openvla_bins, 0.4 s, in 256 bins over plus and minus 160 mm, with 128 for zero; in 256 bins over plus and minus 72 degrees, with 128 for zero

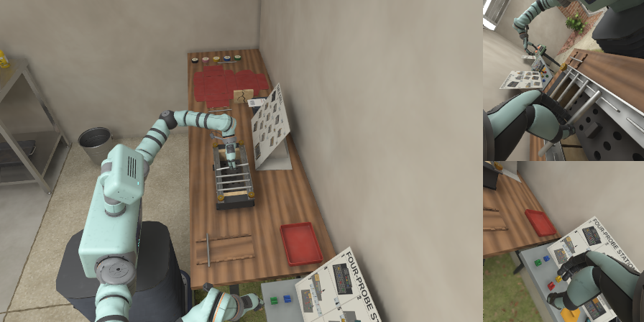R 19 453 921, 0 70 72, 91 -29 28, 33, tips 13 17 105, 20 62 105, 5 62 106. L -42 25 1408, 13 68 72, -16 -71 69, 6, tips 12 -29 104, 17 -47 106, 3 -48 106. Base. Camera 2026, 0 -70 -72

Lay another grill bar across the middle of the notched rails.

128 128 128 128 128 128 102 128 128 128 128 128 128 128 128 128 124 133 132 127 125 131 0 128 128 128 128 128 128 128 128 128 128 128 128
